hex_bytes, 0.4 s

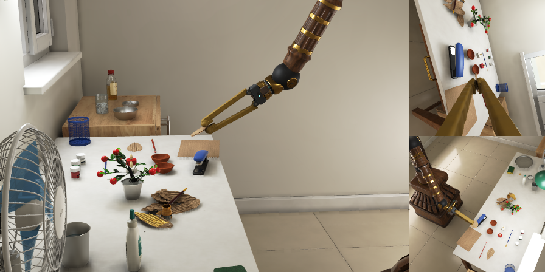R 16 477 1792, -84 52 -13, -53 -84 7, 2. Camera 598, 0 28 96, 100 0 0

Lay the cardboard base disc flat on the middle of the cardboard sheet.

41E76188C92177C724FFF
